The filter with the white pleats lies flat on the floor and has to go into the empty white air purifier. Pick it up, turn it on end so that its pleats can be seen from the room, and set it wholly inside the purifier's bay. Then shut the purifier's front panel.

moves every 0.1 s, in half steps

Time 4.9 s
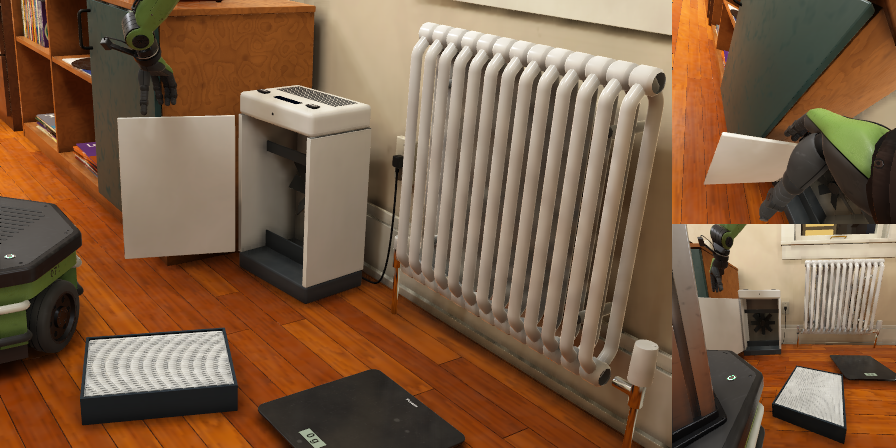C521 R390614746500600500519500598096t515488623i521606624m504606625r487607622e420507696

R495504503
R499510496500504500500
R508520482498508499500
R520536465498516499500
R530550449496522499500
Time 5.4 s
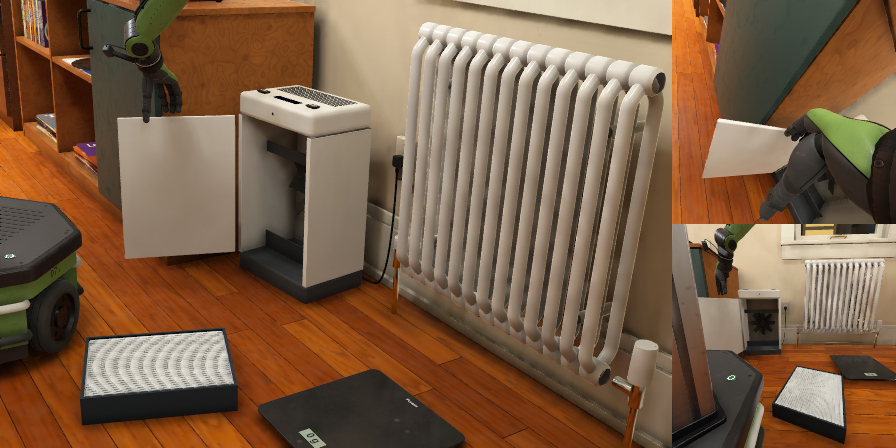C521 R395619740500600499528501596096t515488623i521606624m504606625r487607622e423513688

R536560436494526500500
R540564431492528499500
R543568430491528501500
R545568431491524501500
R547566429490522503500
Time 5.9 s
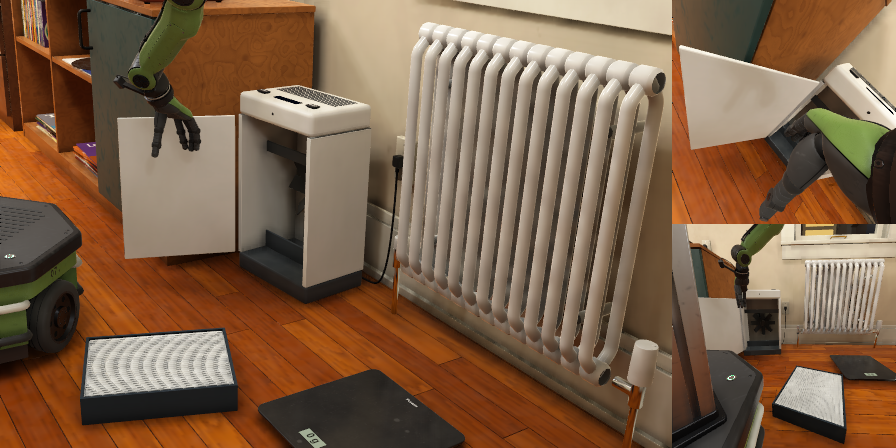C521 R407637720498600492550508586096t515488623i521606624m504606625r487607622e424530664

R550566428492520504500
R552564429494518504500
R554560428496516505500
R555556424498514506500
R557552420501512504500
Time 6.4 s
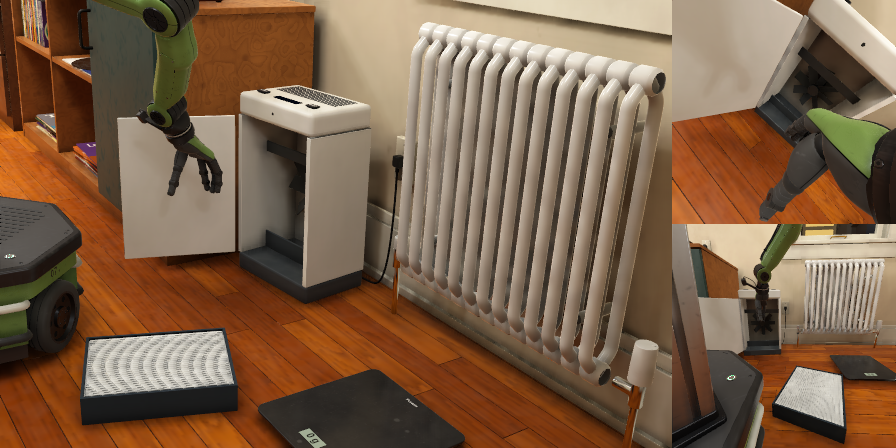C521 R421655701490599489562515577096t515488623i521606624m504606625r487607622e417541646

R555546417501512504500
R551538412501512504500
R547532406499510504500
R542526400499510502500
R535520398499512502500
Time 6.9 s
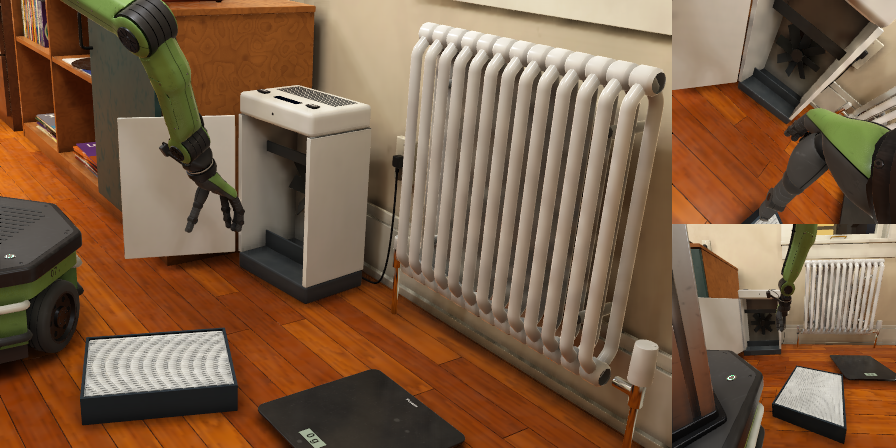C521 R435667680485598490568517571096t515488623i521606624m504606625r487607622e409550634

R528514393499512502500
R518510390498510499500
R510504389496510499500
R502500389494512498500
R494496386494512498500
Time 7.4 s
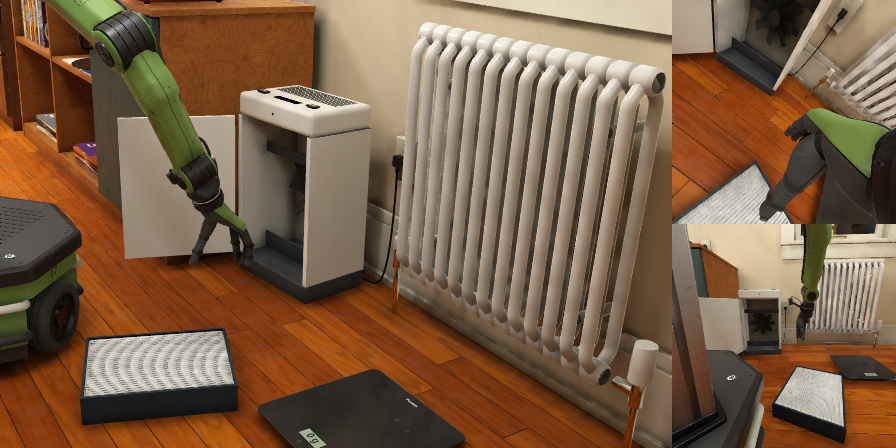C521 R442675653483598489575520563096t515488623i521606624m504606625r487607622e401556626

R487492388492512497500
R483488389492512497500
R477486389492512497500
R470482390491512497500
R466478394490512499500
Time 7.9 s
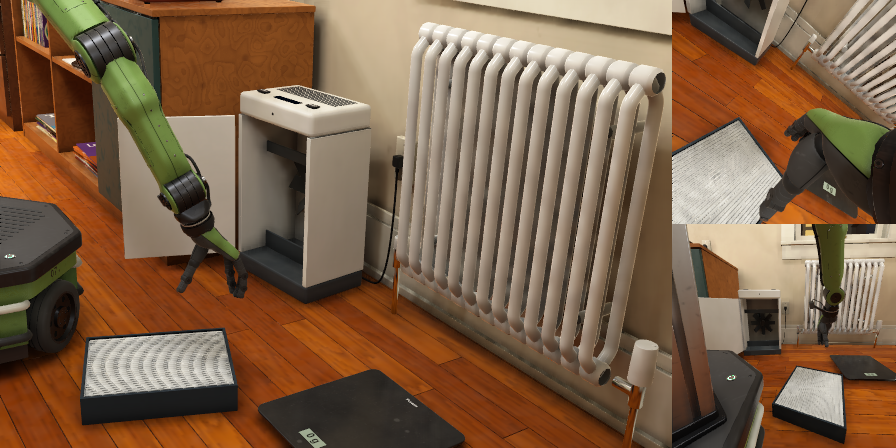C521 R442678620481597483582525551096t515488623i521606624m504606625r487607622e394561620

R464474395491510497500
R461472396491510497500
R461468398491510497500
R461462404491510497500
R462456413492510497500
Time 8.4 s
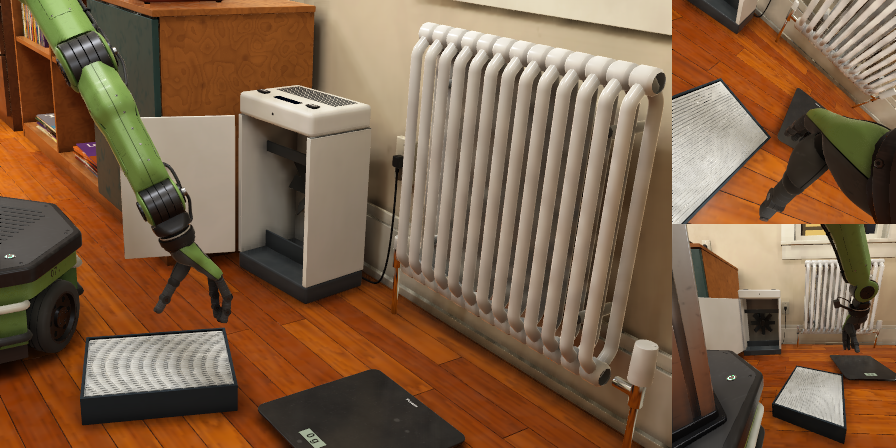C521 R437675590480595477587529541096t515488623i521606624m504606625r487607622e387565617

R466456433494508498500
R471460456
R475468479497502497500
hold
hold
hold
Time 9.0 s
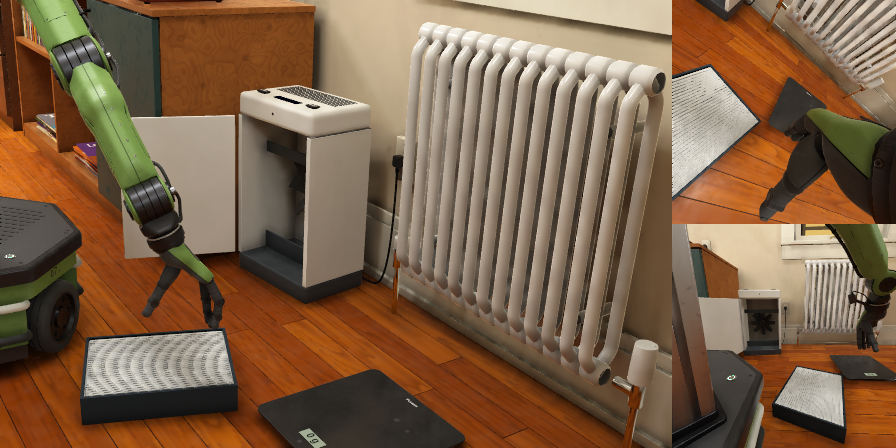C521 R435672580479595475588529537096t515488623i521606624m504606625r487607622e384567616

hold
R479488512e501494492
R479500512e501506492
R479516512e500522494
R482528511500500500500e499536496
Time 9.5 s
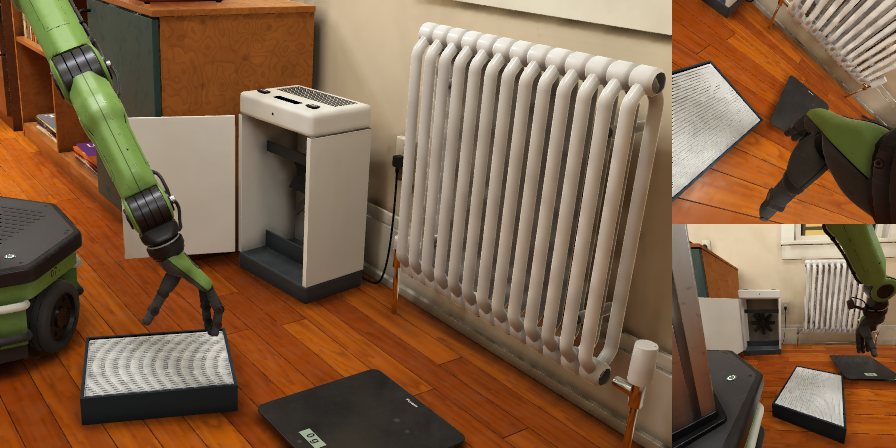C521 R435677580480595475588529537096t515488623i521606624m504606625r487607622e384571617

R482534511e497544497
R482532509e497540495
R482528509e498536493
R482526511e501532492
R483528511e501532492
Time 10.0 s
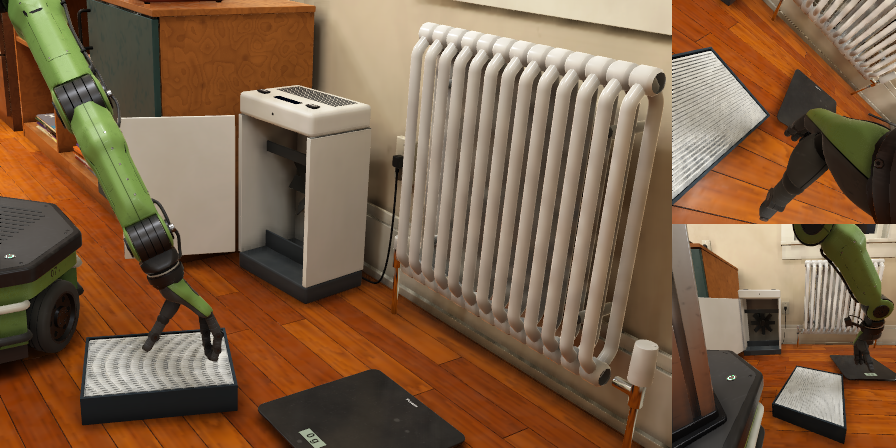C521 R435690580480595475588528537096t515488623i521606624m504606625r487607622e384584617

R484528509e500534494
R484530509e498536493
R484528509e498534493
R482528509e499534491
R482522509e501528490
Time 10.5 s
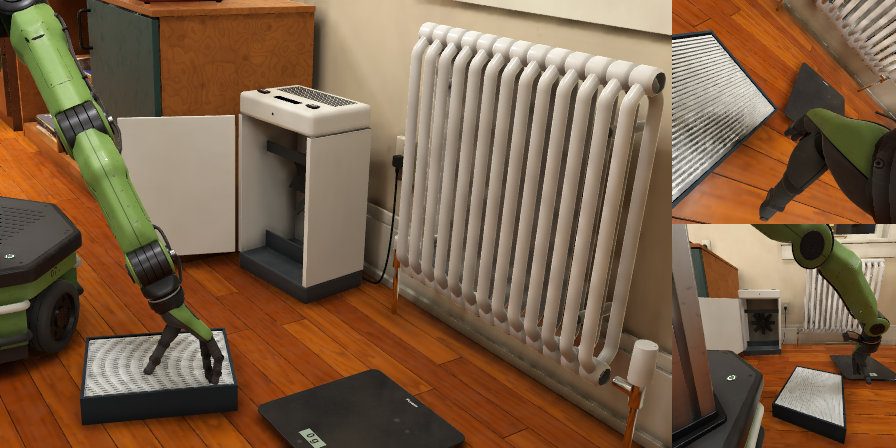C521 R435702580480595475588528537096t515488623i521606624m504606625r487607622e384597617

R484512509e503516486
R484496509
hold
hold
hold
hold
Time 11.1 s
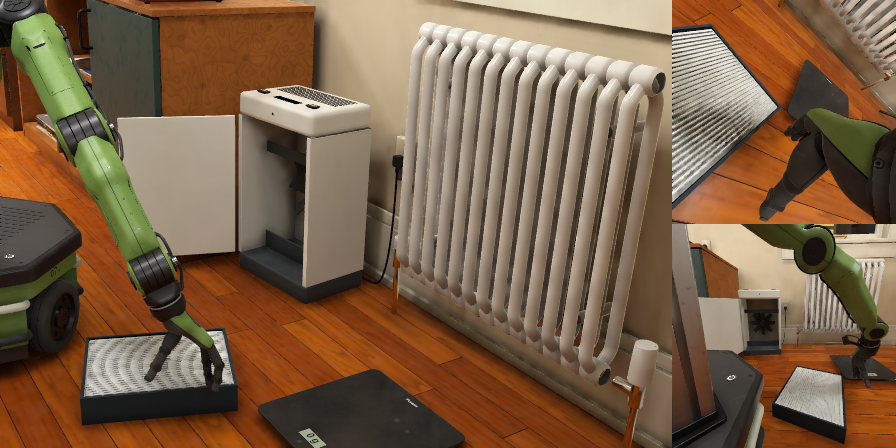C521 R435705580479595475588529537096t515488623i521606624m504606625r487607622e384600616

R471508516499510496500
R463532521496518492500
R463536530496518492500
R463526534499514496500
R466518537505508497500
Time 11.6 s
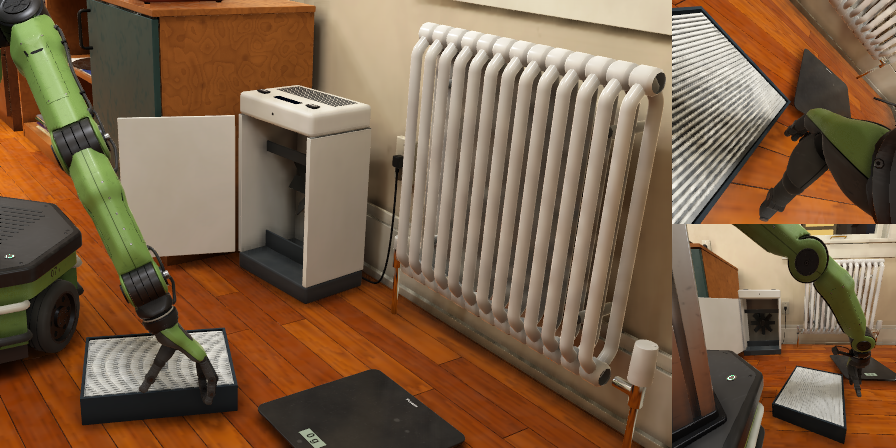C521 R431715585479595476593527525096t515488623i521606624m504606625r487607622e381605618

R471512537507504498500
R478502539507498498500
R490494543507492498500
R502490549505484497500
R508486551503478497500
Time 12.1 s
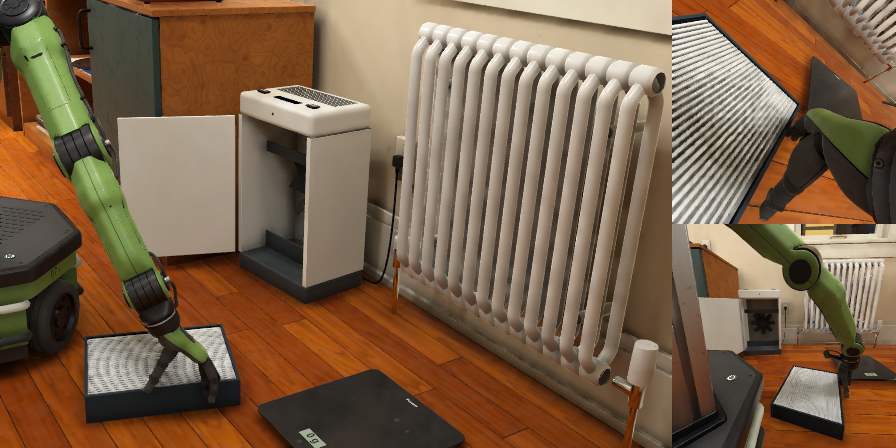C521 R432719593481596481593524529096t515488623i520605624m504606625r487607622e382609622

R510484558504474495500
R512484565506472496500i501501500
R510486569506470494500
R506486570506470494500i502501500
R501488572508472494500
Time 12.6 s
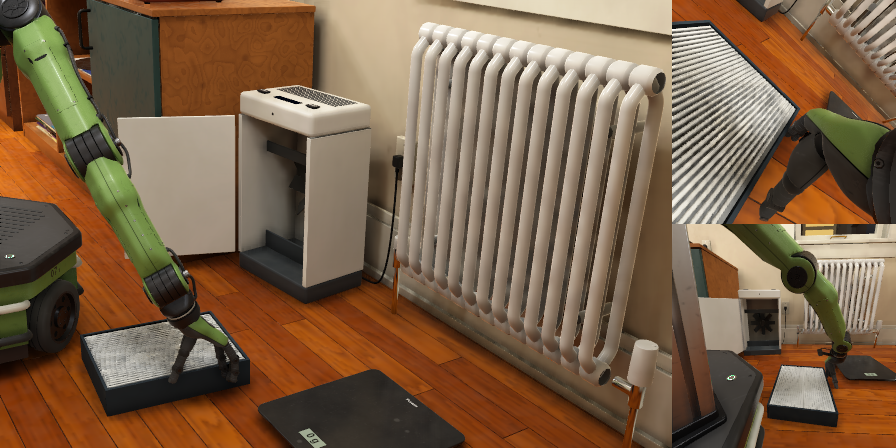C521 R440720608489598481583519552096t515488623i520605625m504606625r487607622e386610626

R498488573508474494500
R495488572510474495500i501502499
R492488573511474493500
R488488574509472492500
R483488575508470490500
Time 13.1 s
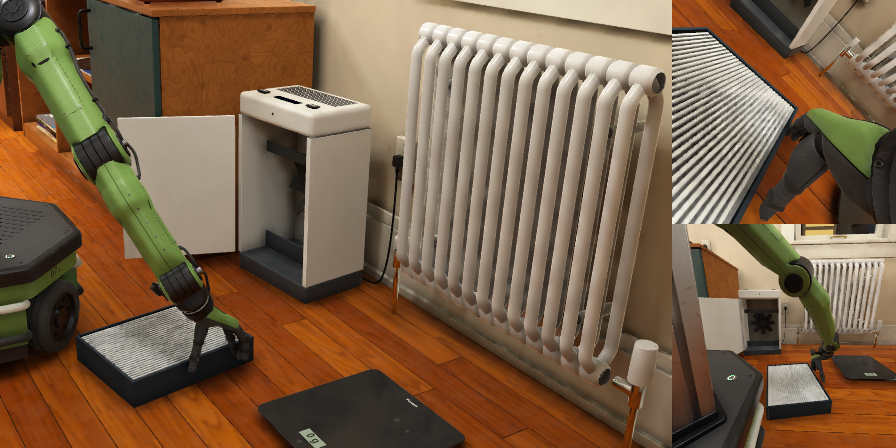C521 R444721627498599488568510573096t515488623i521606624m504606625r487607622e388612630

R482488572506468487500
R481486569505466485500i501500500
R477486568507468485500
R475486561506472487500i501500500
R475486555505476491500i501500500
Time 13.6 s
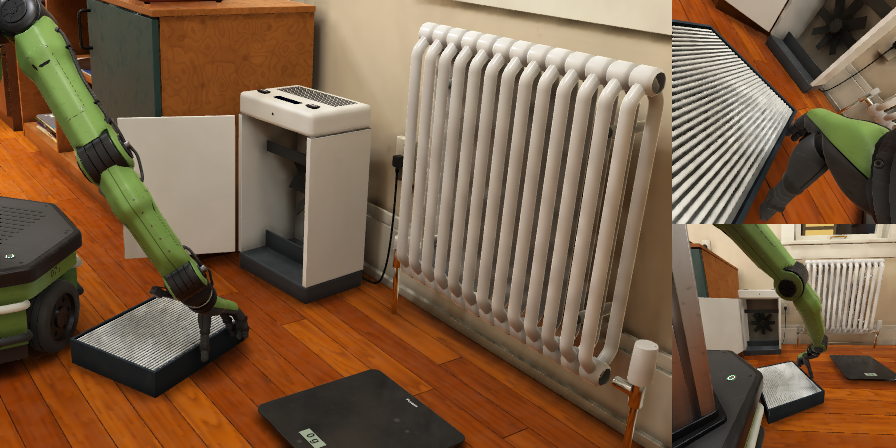C521 R444723647513599496542498591096t515488623i521606624m504606625r487607622e388615635

R473486548505480491500
R472486539505484491500i501499500
R475482531504488493500i502497501
R485470514504490495500i502496501
R496454494503488497500i502496501
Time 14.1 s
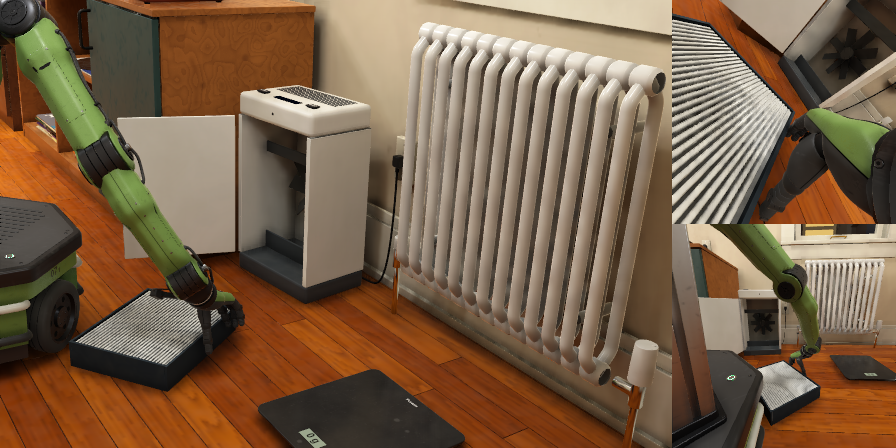C521 R443723657518598503527492596096t515488623i521603625m504606625r487607622e388616635

R494438473505482497500i501497501
R483426463510476501500i499503500
R458428461513474504500i499505499
R436438464515474507500
R416448467516474508500
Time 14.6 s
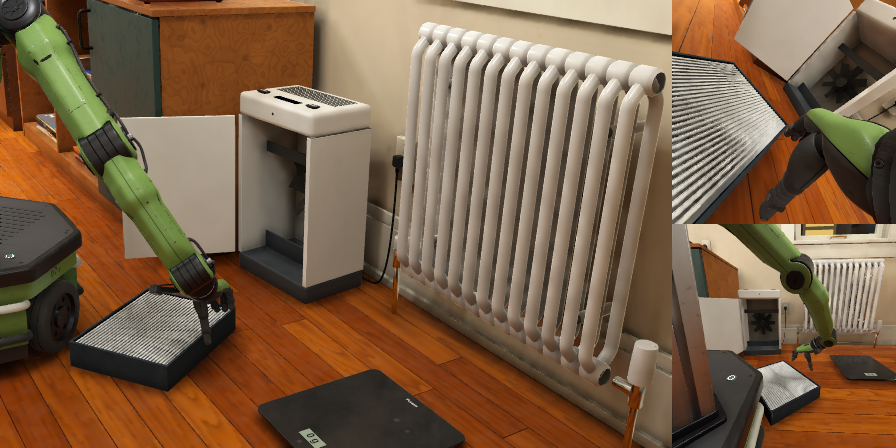C521 R439710648514598516506483598096t515488623i521604625m504606625r487607622e390609630

R405456470518476508500
R400462472520480509500
R400466479521484507500
R398470482521488505500
R397472486521490505500
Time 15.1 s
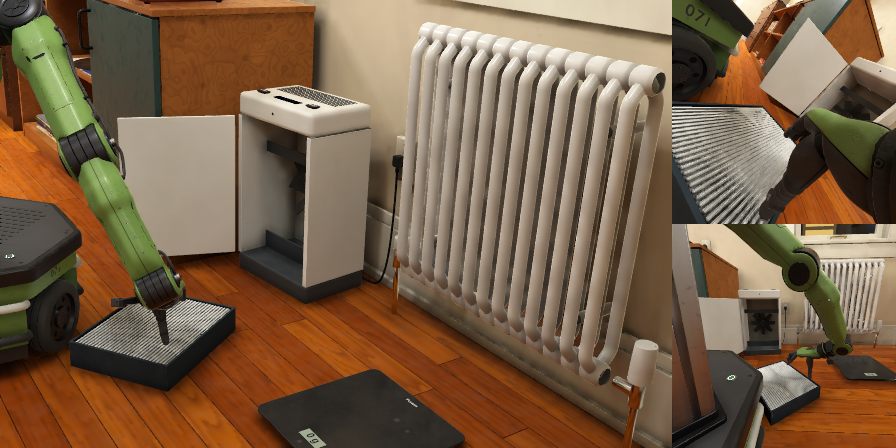C521 R417705640504594534491466594096t515488623i521603625m504606625r487607622e382610623

R398476489520494503500
R401478494520496503500
R408482498518500502500
R417484501516502501500
R435484503513502500500
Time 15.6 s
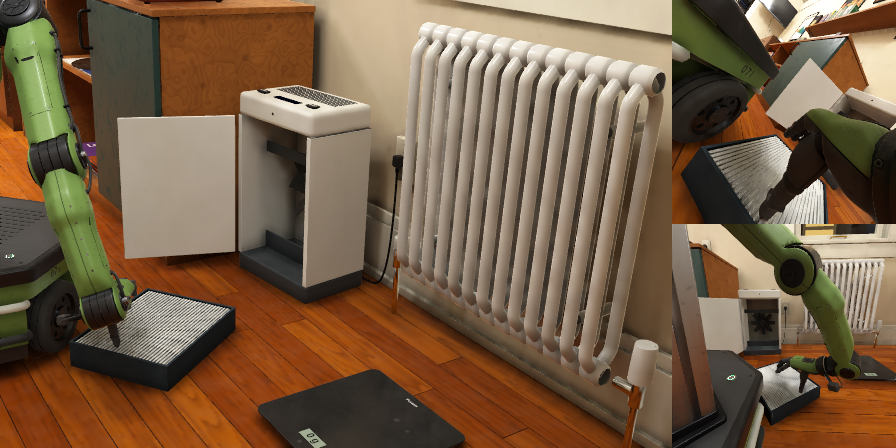C521 R390704637501585552489448585096t515488623i521603625m504606625r487607622e369614618

R456484506509502499500
R477486507504500499500
hold
hold
hold
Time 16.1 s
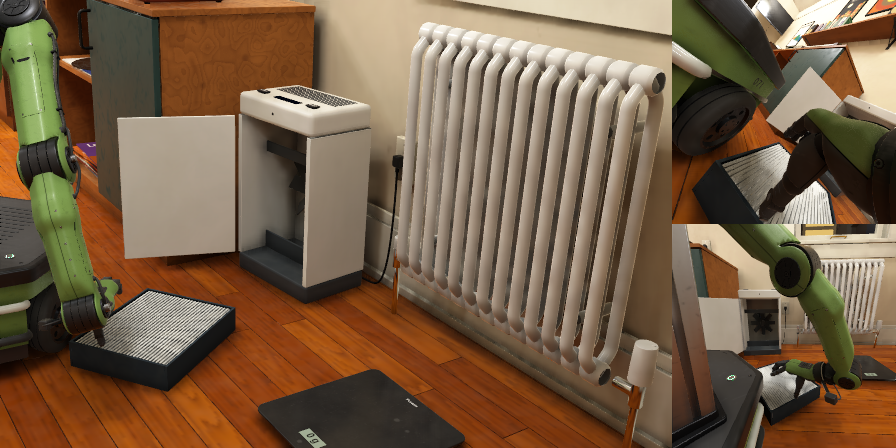C521 R384703637502583556490445583096t515488623i521603625m504606625r487607622e366614617

R506502489488504498500t500505501i500497500m500495500r500495500
R511520474479508495500i500497500
R508530482477510492500t500506501i500498500m500495500r500495500
R505536497479510493500i500502499m500496500r500496500
R505532516487510496500
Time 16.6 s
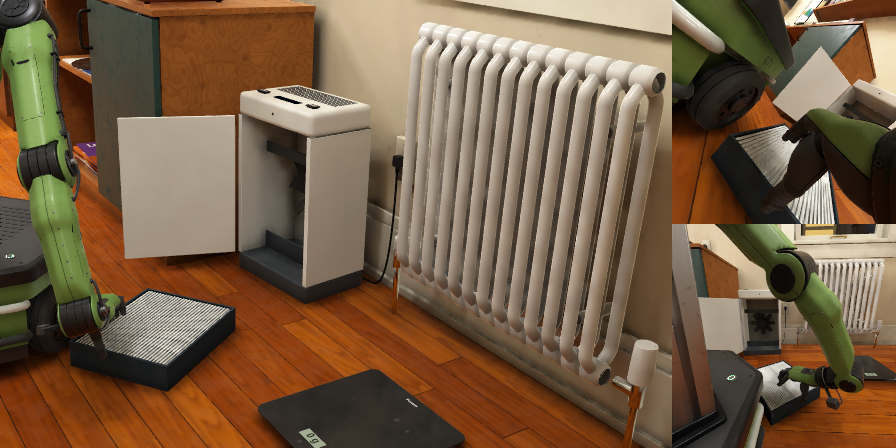C521 R387712631508590542493459591088t515494624i521595627m504600625r488600622e365617619

R504524531493508496500i500506498m500499500
R504510539501504496500t500507501i500505499m500499500
R502498545507500498500t500501500i500506498
R500490555509500503500t500499500i500503499
R498484567513500506500i500501499
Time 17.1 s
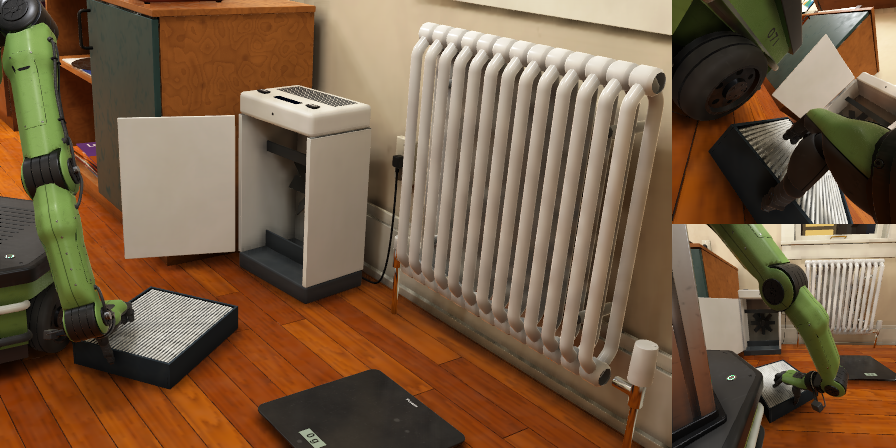C521 R389718639511590542496458591088t515495624i521598627m504598625r488599622e365622624

R499480578514502509500i500502499
R501480583515502511500t500503501
R505482584513502511500
R508484581511502512500t500507501i500507498m500499500r500497500
R511488580509504511500t500511502i500505499m500498500
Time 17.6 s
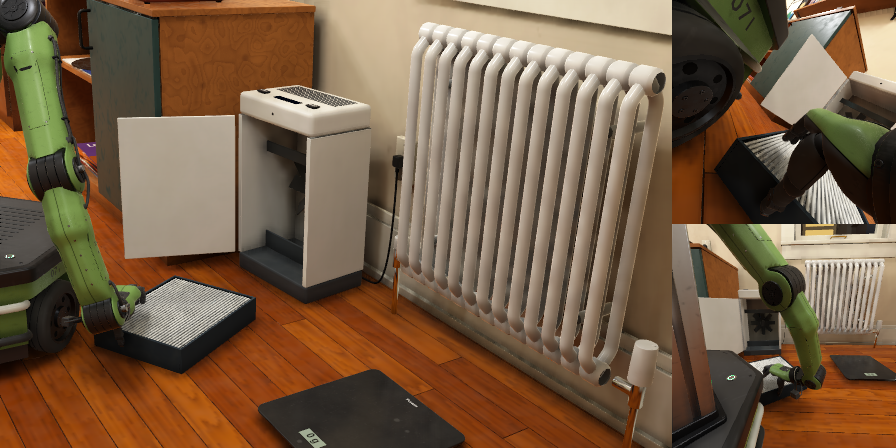C521 R390717662502585553503447585089t515492624i520596627m504598625r488598622e367623627

R511490580507506511500m500498500
R514490578506506508500i500501500m500498500r500499500
R514490577506504506500t499505501r500499500
R517490575505504504500m500499500
R517492575504504501500t499504500m500499500
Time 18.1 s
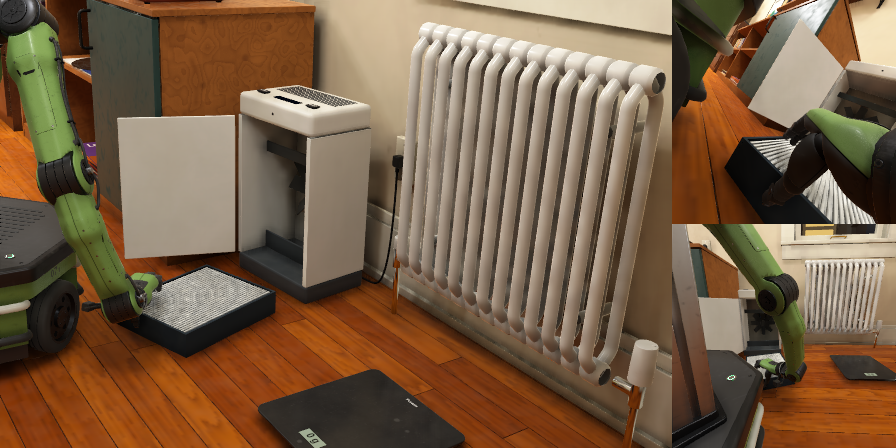C521 R395718683498582558511443581082t516500626i521599626m504596625r488595622e369626633

R517492573505504497500
R517490573506504496500
R520490572506504496500t499493499i500500499m500503500r500504500
R521490570504504495500t498492498
R517490563503504492500t498492498i500500499r500503500
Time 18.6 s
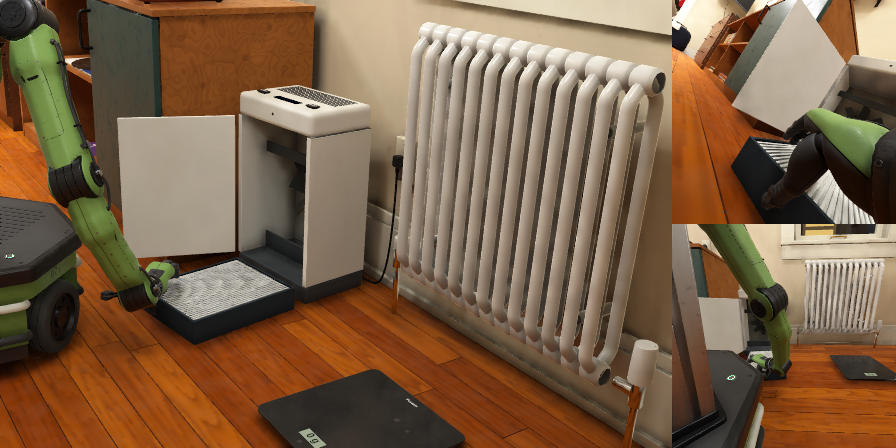C521 R401720703503579561513439579088t516495624i521598626m504597625r488598622e371630643

R514488551502504494500
R511488535501504496500
R508488520499502497500t498502501
R502488507t498503501
Rt498505501
